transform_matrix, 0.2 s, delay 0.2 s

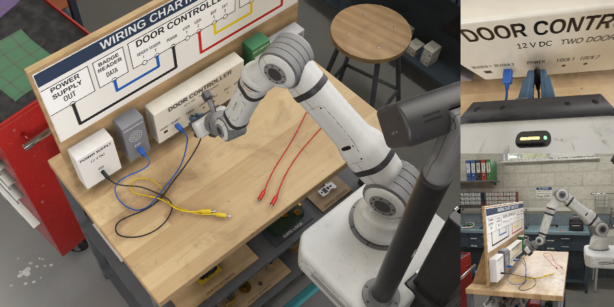R 678 134 85, 79 0 -61, -1 -100 0, 10. Base. Camera -303 753 1517, 46 -35 -81, -63 -77 -3
matrix: 0.609 -0.007 0.793 0.678 -0.005 -1.000 -0.005 0.134 0.793 -0.001 -0.609 0.085; gripper: 0.010
base: 0.000 0.000 0.000

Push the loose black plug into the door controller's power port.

matrix: 0.604 -0.004 0.797 0.692 -0.004 -1.000 -0.001 0.134 0.797 -0.003 -0.604 0.085; gripper: 0.000
